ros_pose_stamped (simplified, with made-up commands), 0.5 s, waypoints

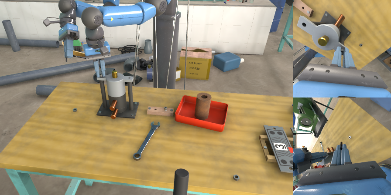R 609 -162 225, 58 34 -74, -18 -84 -52, 5. L 628 9 185, 0 0 -100, 70 -72 0, 12. Base. Camera 1307 555 662, -73 -36 -58, -43 90 -2
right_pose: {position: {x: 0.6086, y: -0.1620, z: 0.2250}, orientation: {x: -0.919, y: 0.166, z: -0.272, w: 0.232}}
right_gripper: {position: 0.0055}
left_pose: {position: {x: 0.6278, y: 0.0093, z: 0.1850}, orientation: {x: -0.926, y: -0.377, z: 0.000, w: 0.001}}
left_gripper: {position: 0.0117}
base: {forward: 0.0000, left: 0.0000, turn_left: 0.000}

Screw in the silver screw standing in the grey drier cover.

right_pose: {position: {x: 0.6086, y: -0.1620, z: 0.2251}, orientation: {x: -0.919, y: 0.166, z: -0.272, w: 0.232}}
right_gripper: {position: 0.0000}
left_pose: {position: {x: 0.6281, y: 0.0093, z: 0.1856}, orientation: {x: -0.998, y: 0.056, z: 0.001, w: 0.001}}
left_gripper: {position: 0.0267}
base: {forward: 0.0001, left: 0.0000, turn_left: 0.000}
